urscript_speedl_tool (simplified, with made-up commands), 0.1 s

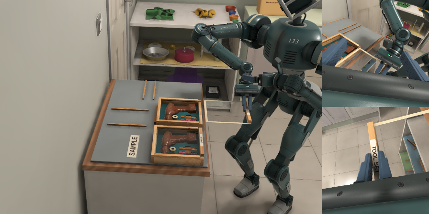R 435 951 1598, -3 60 -80, -100 1 4, 13. L 432 749 1544, -51 25 82, 86 10 50, 110. Base. Camera 1032, 2 51 86, 100 -3 0

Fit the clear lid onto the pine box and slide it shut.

right: speedl(in_tool([-0.024, 0.024, -0.007, 0.00, 0.00, 0.00]), a=5)
right: rq_move(240)
left: speedl(in_tool([0.000, 0.000, 0.000, 0.00, 0.00, 0.00]), a=5)
left: rq_move(0)
set_base([0.000, 0.000, 0.00])
